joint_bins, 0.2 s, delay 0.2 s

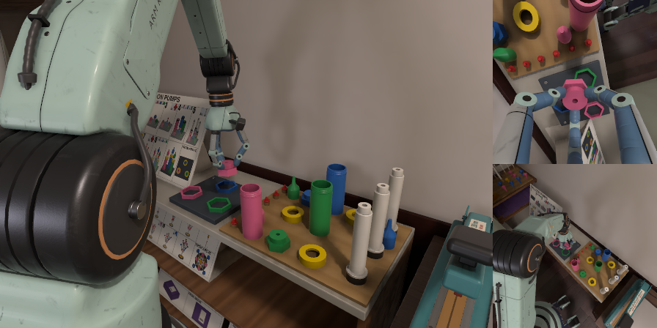R joints -45 32 97 -8 50 -94, 349 357 145, -3 -5 -100, -82 57 -1, 33, tips 0 -23 146, 20 13 145, -23 13 147. Torso joints 284. Base. Camera -22 -268 448, 52 75 -40, 81 -59 -5

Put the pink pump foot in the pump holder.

114 144 112 125 129 127 34 128 128 128 128 128 128 128 128 128 128 128 128 128
